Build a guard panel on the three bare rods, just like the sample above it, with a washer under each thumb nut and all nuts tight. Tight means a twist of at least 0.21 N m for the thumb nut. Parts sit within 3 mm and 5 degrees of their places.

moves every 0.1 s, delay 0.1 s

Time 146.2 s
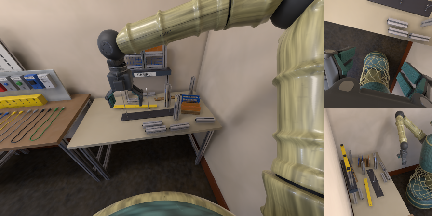C538 R456573349500600500600500506112e572489329 E495539

hold
B500500503
B500500510
B500500520
R498500500 B500500531
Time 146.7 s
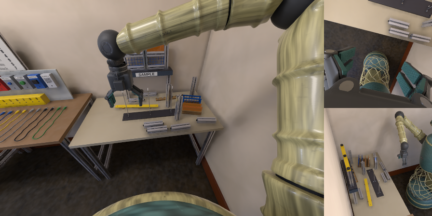C538 R456573349500600500600500506112e571489329 E495539

B500500541
B500500550
R499500499 B500500558
B500500565
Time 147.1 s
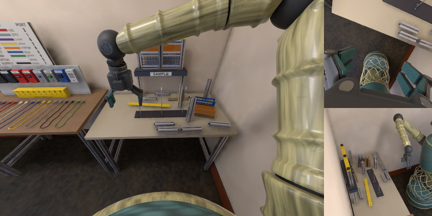C538 R455573349500600500600500506112e574489327 E495539

B500500570
R499500500 B500500574
B500500577
B500500579
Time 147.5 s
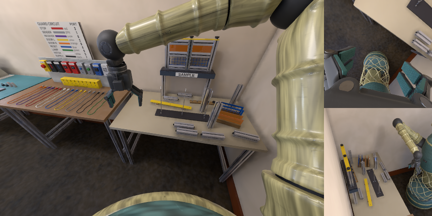C538 R455573349500600500600500506112e571489329 E495539

B500500581
R499500499 B500500579
B500500576
B500500571
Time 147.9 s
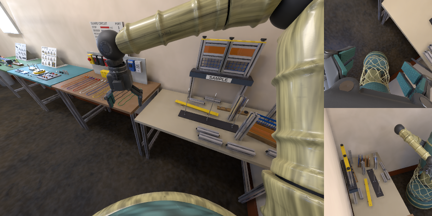C538 R455573349500600500600500506112e571489328 E495539

B500500567
B500500561
B500500554
R501499500 B500500545
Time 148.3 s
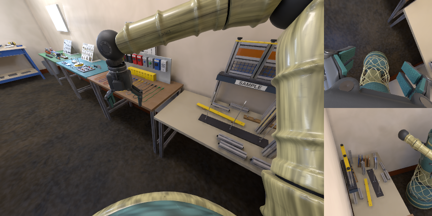C538 R455573349500600500600500506112e571489328 E495539

B500500535
R501500500 B500500525
R501500500 B500500515
B501500506
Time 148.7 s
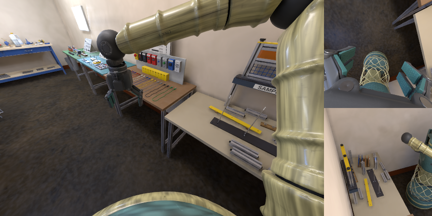C538 R455573349500600500600500506112e571489328 E495539

R501500500 B509500500
B521500499
B532500499
B542500499
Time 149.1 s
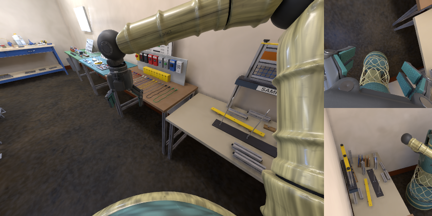C538 R456573349500600500600500506112e572489327 E495539

B552500500
R500500501 B559500500
B562500500
B562500500
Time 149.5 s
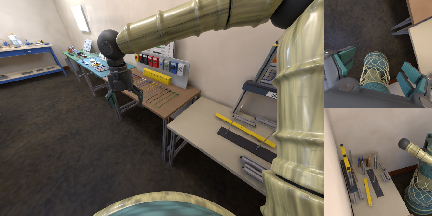C538 R456573349500600500600500506112e572489325 E495539

B559500500
B554500500
B547500500
B537500500
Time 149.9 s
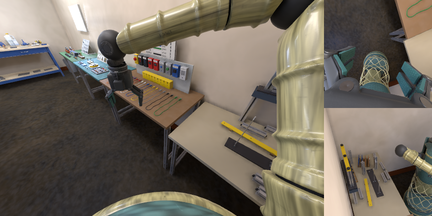C539 R456573349500600500600500506112e572489326 E495539

B525500501
B512500500
B503500495
B500500486
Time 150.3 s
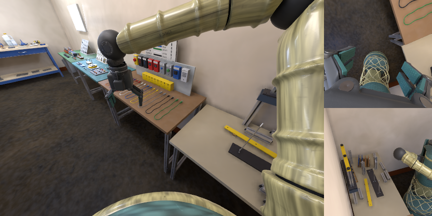C539 R456573349500600499600500506112e572489328 E495539

B499500474
R501500501 B499500462
B499500451
R501499499 B500500442
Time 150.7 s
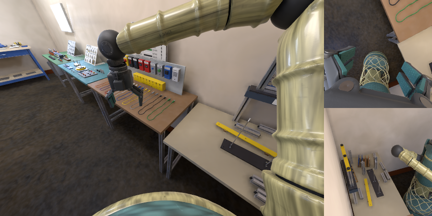C538 R456573349500600500600500506112e570489330 E495539

R501500500 B500500435
B499500430
B500500425
B500500423
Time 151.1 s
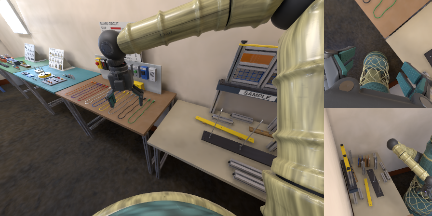C539 R456573349500600500600500506112e572489328 E495539

R501500500 B500500423
B500500426
B500500430
R499499499 B500500437
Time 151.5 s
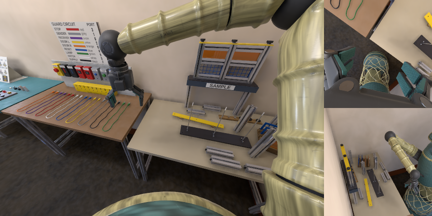C538 R456573349500600500600500506112e569489331 E495539

B500500444
R498500500 B500500453
B500500463
B500500474
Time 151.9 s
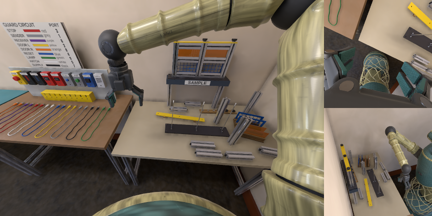C538 R456573349500600500600500506112e572489329 E495539

B500500487
R498500499
hold
hold
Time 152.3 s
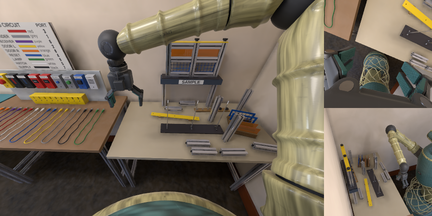C538 R456573349500600500600500506112e572489329 E495539

hold
hold
E489496
E464488
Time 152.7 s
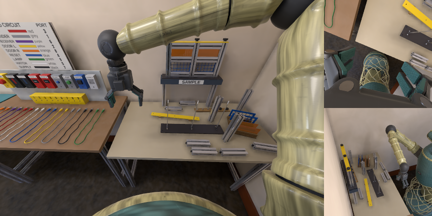C538 R455573349500600500600500506112e572489329 E495539

E434478
E413471
E413471
E435478
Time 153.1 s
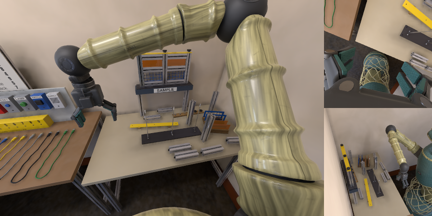C533 R424575334500600500594500533112e541491346 E479533

hold
hold
R500500500
hold
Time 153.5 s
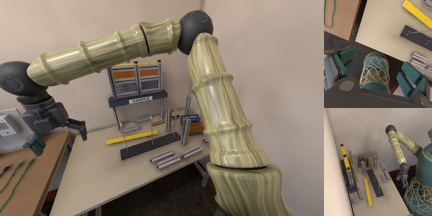C530 R407577320500600500587500549112e520492352 E469530

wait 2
R502500501500501500500
R510501506500503500500
R521503513500507500495
R534505521500511500500
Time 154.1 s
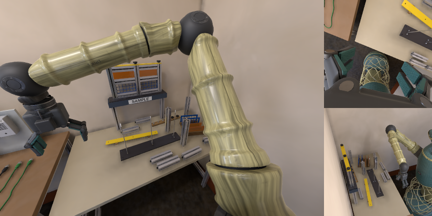C530 R408577320500600500588500548112e522493352 E469530

R542507526500513500491e545500505
R545507528500514500500
R546507529500515499496
R546507528500515499500
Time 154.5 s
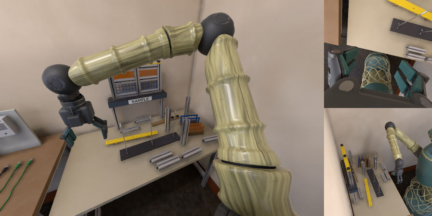C530 R426580331499600500595501530103e541493354 E469530

R547507529500515499496
R547507529500515499500e551508498
R547507529501515499496
R546507529501515499500
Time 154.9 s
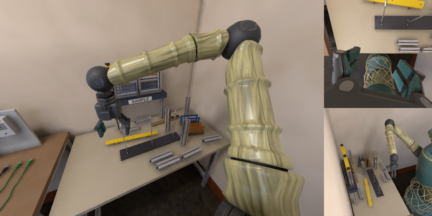C530 R444583342499600499599501511095e563497355 E469530

R546507529500515499497
R546507529500515499500
R546507529501515499496
R546506528501515499500
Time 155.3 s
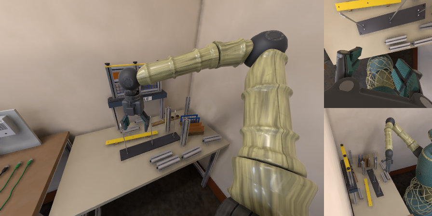C530 R467586355499600499599500485089e586505352 E469530

R546507529500515499496
R546507529500515499500
R545507530501515499496
R545507529501515499500
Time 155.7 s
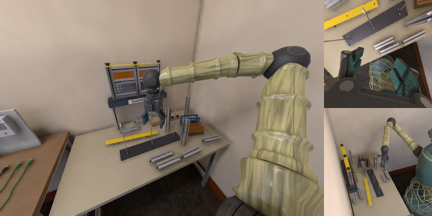C530 R488590367499600499593501463081e606516348 E469530

R546506529501515499496
R546506529501515498500e535537491
R546507529500515498496e534544493
R546508529500515499500e531543491
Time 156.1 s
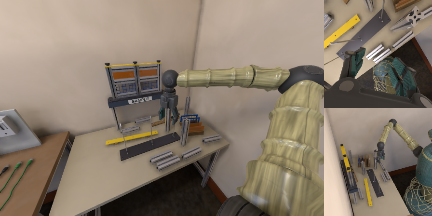C530 R508593380499600500582501443074e623531343 E469530

R546507530501515499497e528543490
R544506528501514499500e523541491
R540506525500513498500
R531504519500510498500
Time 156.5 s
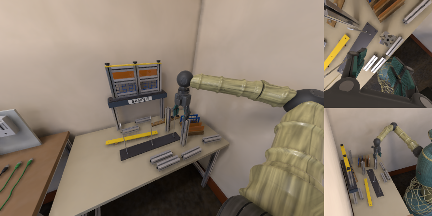C530 R528596392499600500567501426067e636551338 E469530

R521502514501507499500e508520496
R510500507501504499500
R503500502501502499503
hold
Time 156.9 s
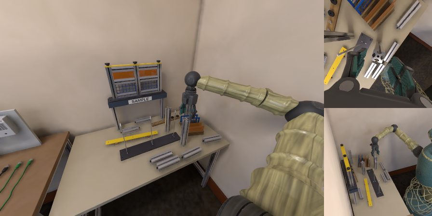C530 R538598398499600500558500419067e640560336 E469530

R499499499500500499497
hold
hold
hold
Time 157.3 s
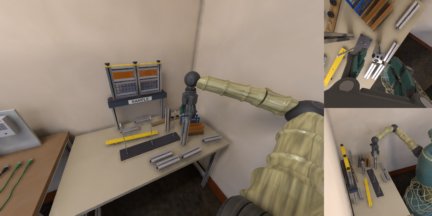C530 R539598398500600500558500419066e640560336 E469530

R499499500
hold
hold
hold
R499499499
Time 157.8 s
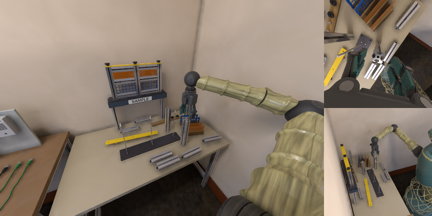C530 R538598398500600500558500419066e640559336 E469530

R500499499
R500499499
R500499499
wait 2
R499511499
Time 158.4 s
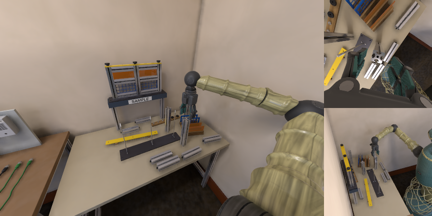C530 R539597398500600500558500419066e640560336 E469530

R499522500
R500530501
R500531500
R499526499
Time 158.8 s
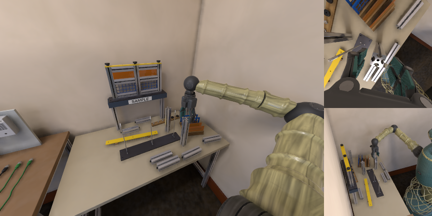C530 R539606398500600500558500419066e641562336 E469530

R499518499
R499508499
hold
hold
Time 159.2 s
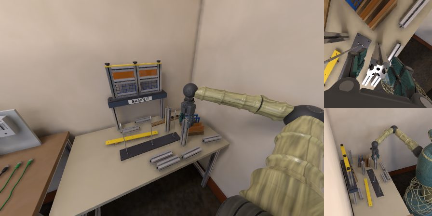C530 R538614398500600500558500419066e641565336 E469530

R500499500500500500461
R500500500
hold
hold
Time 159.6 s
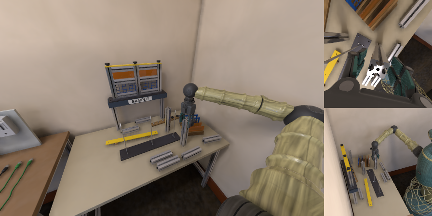C530 R539614398500600500558500419066e641565336 E469530

R499499499
hold
hold
hold
hold
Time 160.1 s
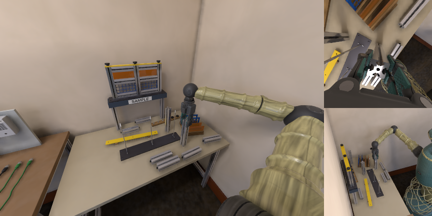C530 R538614398500600500558500419038e641565336 E469530

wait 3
R499499500
hold
hold
R499499499
hold
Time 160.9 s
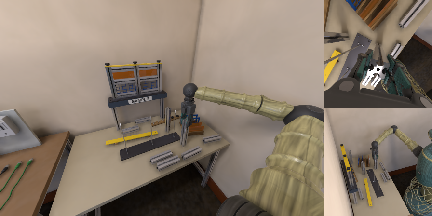C530 R538614398500600500558499419038e641565336 E469530

R499497500
R499488500
R499475502
R499460509501502500500
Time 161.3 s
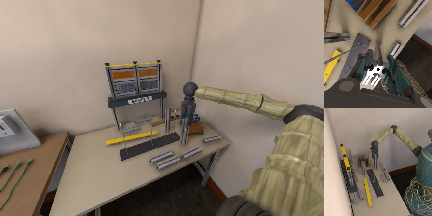C530 R538613398500600499558499419038e641564336 E469530

R499450515501504500500
R498447519501504500500
R498449520501504500500
R499449520501505500500
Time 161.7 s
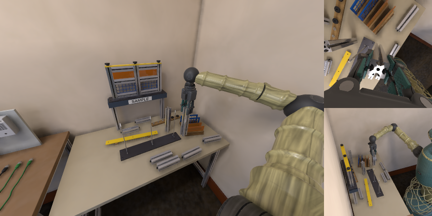C530 R538591405500600500554500416038e637554338 E469530

R499449520501505500500
R498449520501504500500
R497449519501504500500
R493448516501505500500
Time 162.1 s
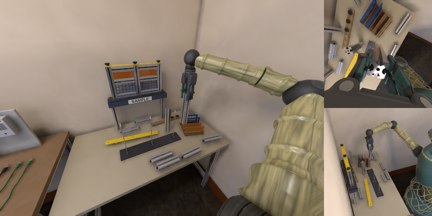C530 R538570414500600500548500412038e631540340 E469530

R488449511501505500500
R481453505501505499500
R477458500501504500500
R479469496501503500500
